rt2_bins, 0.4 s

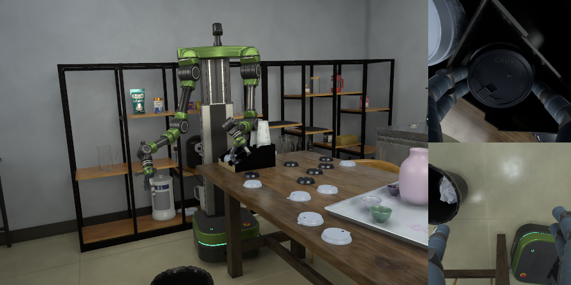R 464 -544 693, 0 0 -100, -97 -26 0, 126, tips 0 -74 145, 12 73 147, -12 73 147. L 417 25 818, -1 0 -100, 67 74 0, 78, tips 0 50 145, 12 -46 147, -12 -46 147. Base. Camera 2313 -525 1276, -97 20 -17, 21 98 -5

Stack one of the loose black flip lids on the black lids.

0 128 128 128 128 128 128 0 128 128 128 128 128 128 128 128 128 128 128 160 128 128 128 78 128 132 128 128 124 128 128 124 128 128 128 128
